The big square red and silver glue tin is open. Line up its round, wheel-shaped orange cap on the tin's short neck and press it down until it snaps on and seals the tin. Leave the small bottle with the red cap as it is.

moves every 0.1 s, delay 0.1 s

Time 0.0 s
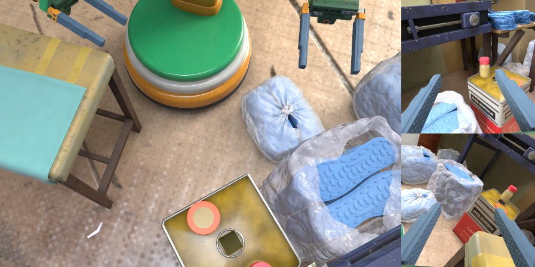C571 R455661360584524452464459416080e430632430 L556643329488513402401500512080e535617425

hold
L494501494501499500500
L486503485503498500500
L478504476506497500500
L471505469507496500500
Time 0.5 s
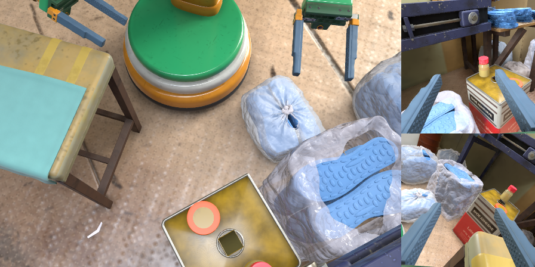C571 R455661360584525452464459416080e430632430 L552644324490517402401500510080e535617425

L468502467506495501500e556493481
L469501469505495501500e567494464
L470507472507495501500e549504450
L469507470508495500500e522518444
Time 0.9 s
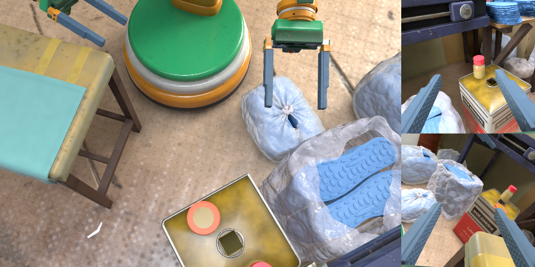C571 R455661360584525452464459416080e430632430 L539645310497525403400498502080e555616416

L467509468509495500500
L466509467509496500500
L466508466509496500500
L465507466509496500500
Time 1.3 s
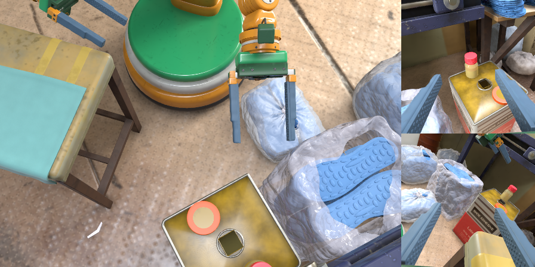C571 R455661360584525452464459416080e430632430 L525649296505537407400498494080e556626393

L464507466508496501500
L465508467508496501500
L466508468508496501500
L469507471507497501500
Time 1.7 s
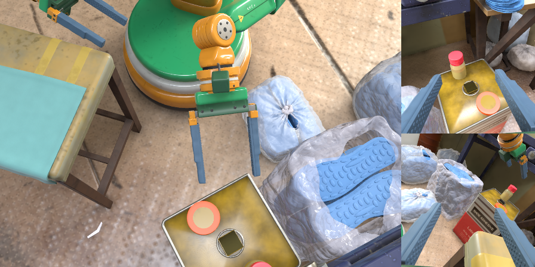C571 R455661360584525452464459416080e430632430 L510653281513548413401499485080e538633372

L473505476506497501500
L480504482504498501500
L487503488502499501500
L493501495501500501500
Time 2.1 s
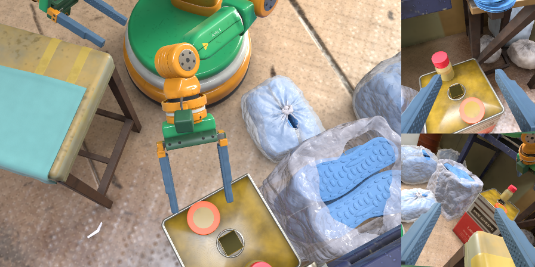C571 R455661360584525452464459416080e430632431 L500655271517554418402500480080e523629359

hold
hold
hold
L501500500
hold
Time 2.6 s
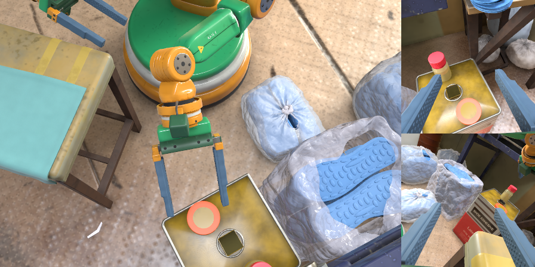C571 R455661360584525452464459416080e430632431 L499655270516555418402500481080e521628358

L501500500
hold
L501500500
L501500501
L501500501
hold
L500501500
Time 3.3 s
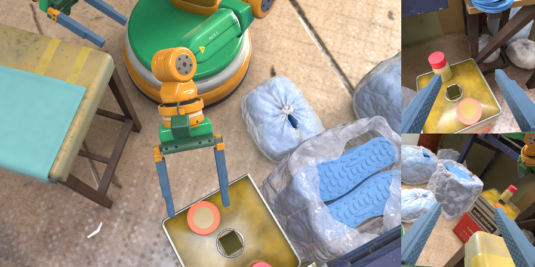C571 R455661360584525452464459416080e430632431 L499655270516555418402500481080e522629358

Re500503501 L500503500e497504501
Re499506502 L500506501e497508501
R500499500e499509503 L500509501e499511501
Re499511503 L500512500e500512500
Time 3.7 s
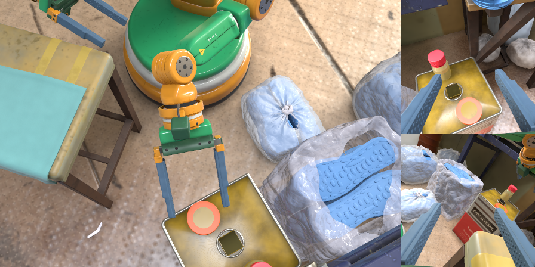C571 R455661360584525452464459416080e430633431 L499658270516555418402500481080e521630358

Re499514504 L501514500e500515499
R500499500e499516504 L500516501e500517500
Re498517503 L500518501e500519500
Re498518503 L500519500e500520500
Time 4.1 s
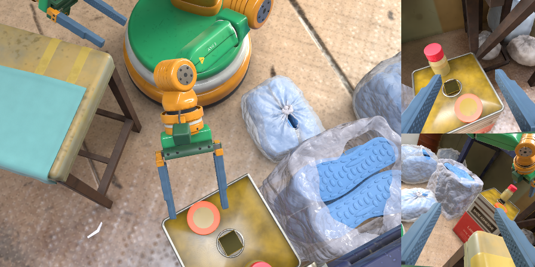C571 R455661360584525452464459416080e429639433 L499665270516555418402500481080e521637358

R499500500e497519503 L501520500e500520499
Re497519502 L500520501e500520500
Re497519501 L500520501e500520500
Re496519501 L500520500e500520500
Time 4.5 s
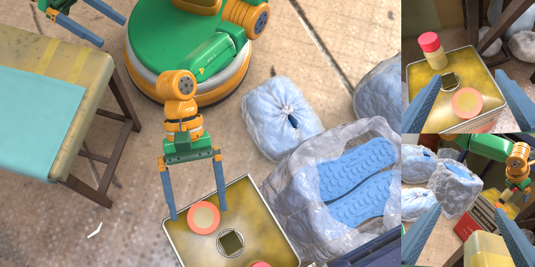C571 R455661360584525452465459416080e428647434 L499674270516555418402500481080e521645358

Re496519501 L500519500e500520499
Re496518500 L500517500e500519500
R500500500e496516500 L501515501e500516500
Re497513499 L501513501e500513500
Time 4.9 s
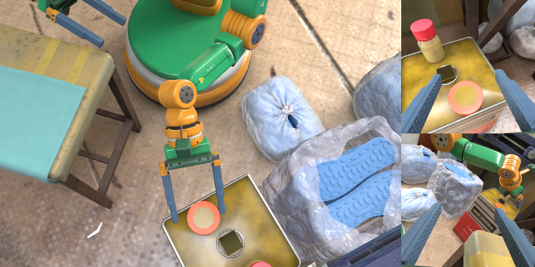C571 R455661360584525452465459416080e426655434 L499682270516555418402500481080e521654358

Re497510500 L500510500e500510500
L500507500e499507500
L500504501e500504500
Le500502500
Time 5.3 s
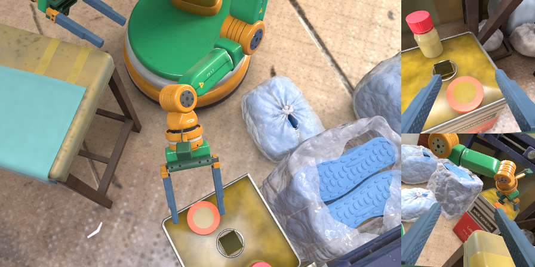C571 R455661360584525453465459416080e424659434 L499686270516555418402500481080e521659358

hold
R500501500500501500500
hold
hold
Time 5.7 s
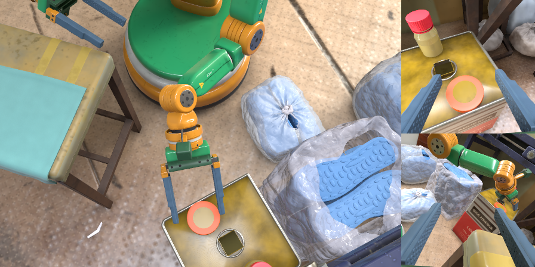C571 R455661360584525452464459416080e424660434 L499686270516555418402500481080e521659358

R501500501 L504508500
L507516500
L506519500500501500500
L504519500
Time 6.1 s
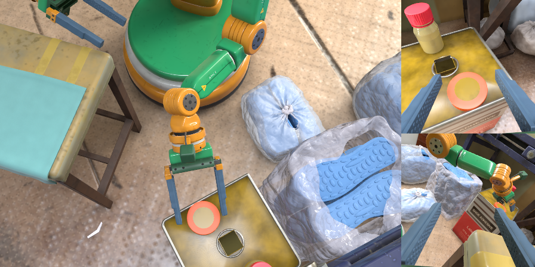C571 R455661360584525452464459416080e424660434 L501690270516555418402500481080e522660359

L503516500
L501512499
L500508499
L500505499500500500460
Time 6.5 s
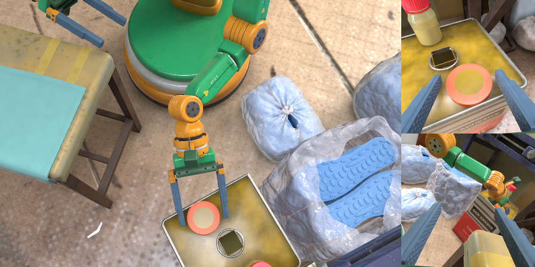C571 R455661360584525452464459416080e424660434 L502697269516555418402500481080e523660359

L500503500500500500460
L501501500500500500460
L501502501501500500490
L501502501500500500490
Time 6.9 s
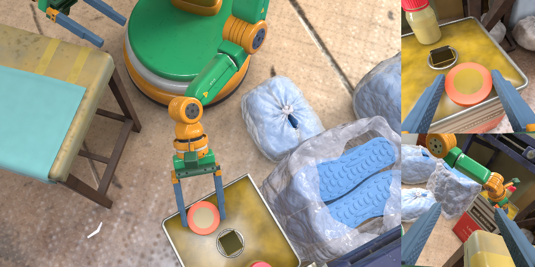C571 R455661360584525452464459416080e424660434 L502697269516555418402500481068e522660359

L501502501500500500490
R500500500
hold
hold
L501496500
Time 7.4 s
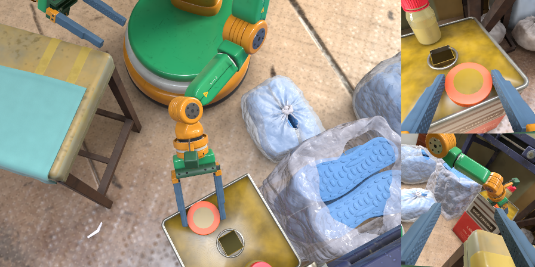C571 R455661360584525452464459416080e424660434 L502697269516554417402500481068e522660359

L503490498
L509486493
L515487488
L520492483
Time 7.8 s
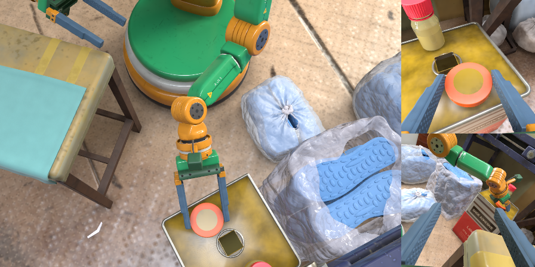C571 R455661360584525452464459416080e424660434 L504694267515555418402500482068e524659358

L522496481
L520500482
L517502485
L512503490
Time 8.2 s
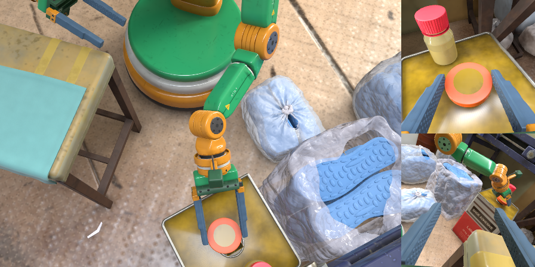C571 R455661360584525452464459416080e424660434 L513693259516555418402500481068e528656353

L507503495
L503502498
hold
hold
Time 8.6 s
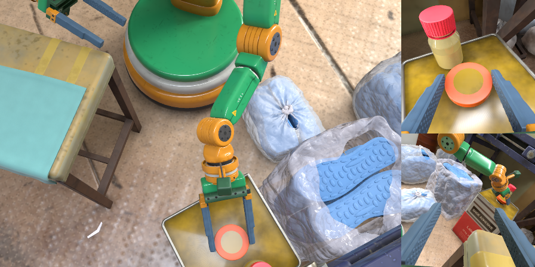C571 R455661360584525452464459416080e424660434 L516694257516555418402500481068e529655351

hold
hold
hold
L499499501
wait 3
L501502500
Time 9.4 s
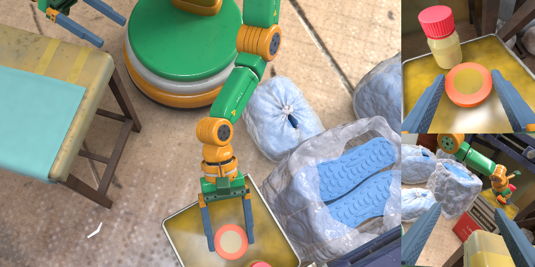C571 R455661360584525452464459416080e424660434 L516694257516555418402500481068e528655351

L501504500
L501505500
L500506500
L500507501
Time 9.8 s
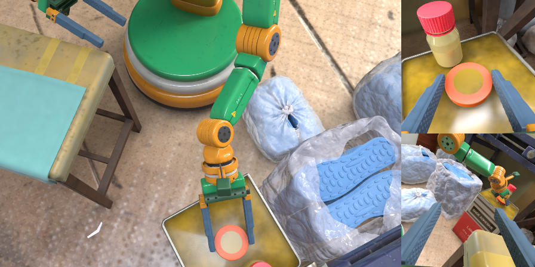C571 R455661360584525452464459416080e424660434 L516696257516555418402500481068e528655351

L500508501
L500508501
L500511501
L500513501
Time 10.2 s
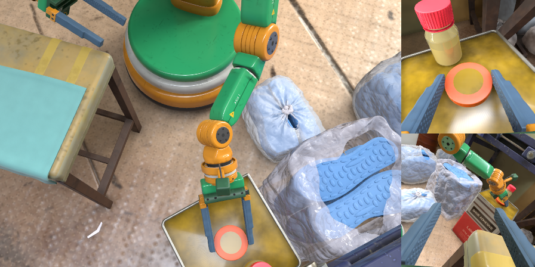C571 R455661360584524452464459416080e424660434 L516697257516553417402500481068e527655351

L500515501503500500500
hold
hold
L501509501
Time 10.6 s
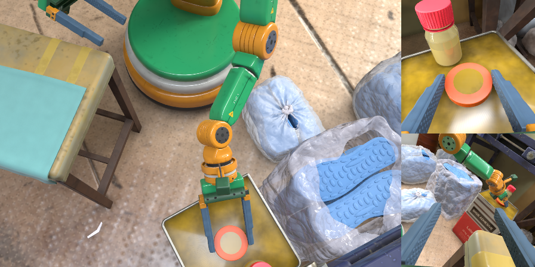C571 R455661360584524452464459416080e424660434 L516697256516552416402500481068e527655351

L501504501
L501500501
L500497501
hold
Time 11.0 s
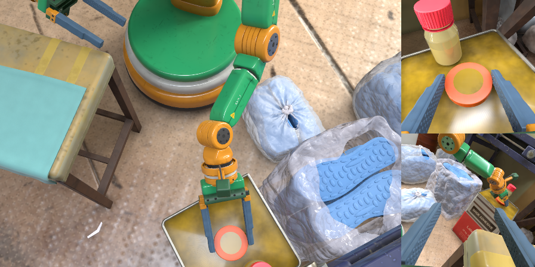C571 R455661360584525452464459416080e424660434 L516697257516555418402500481068e528655351

hold
hold
L500496501499500500512
hold
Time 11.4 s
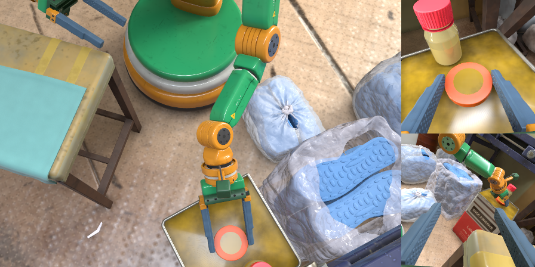C571 R455661360584525452464459416080e424660434 L516697257516555418402500481068e528655351

hold
hold
L500500501
L500493503
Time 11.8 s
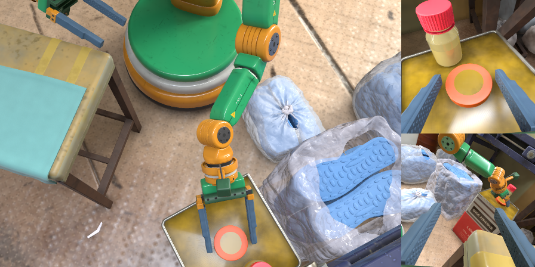C571 R455661360584525452464459416080e424660434 L516696257516555418402500481080e528655351

L499484506
L499476511e505505508
L498472516
L497473520
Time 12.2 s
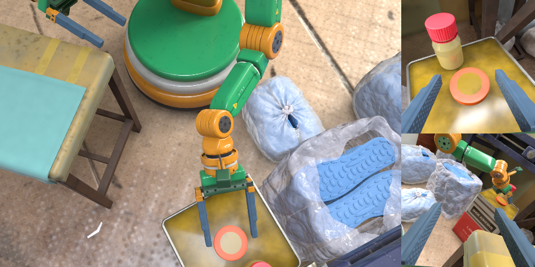C571 R455661360584525452464459416080e424660434 L515688260515555418402500482080e530656353

L496477521
L497483518
L498489514
L499494507
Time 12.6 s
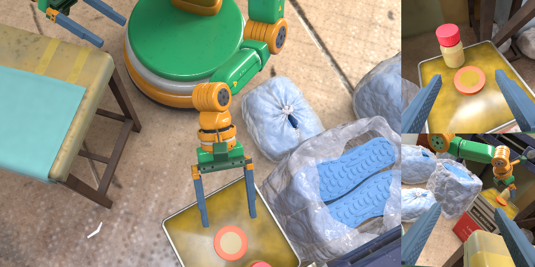C571 R455661360584525452464459416080e424660434 L514679268515555418402500482080e533659357

L500498502
hold
hold
hold
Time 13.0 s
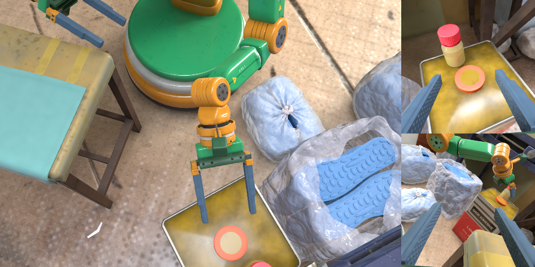C571 R455661360584525452464459416080e424660434 L513678269515555418402500482080e533659358

hold
hold
hold
hold
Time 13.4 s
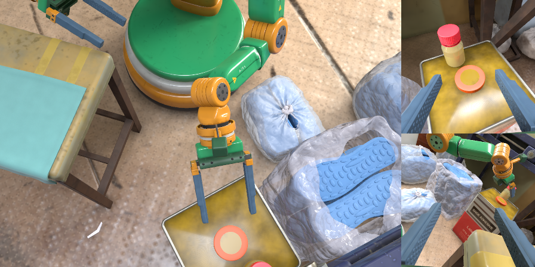C571 R455661360584525452464459416080e424660434 L513678269515555418402500481080e533659358

hold
hold
hold
hold
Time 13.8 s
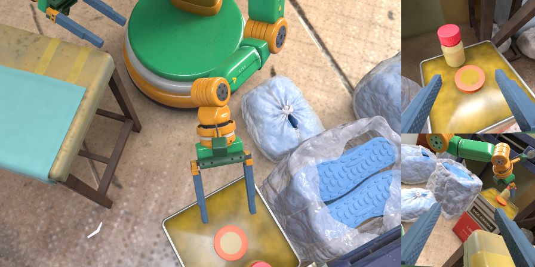C571 R455661360584525452464459416080e424660434 L513678269515555418402500481080e533659358

done
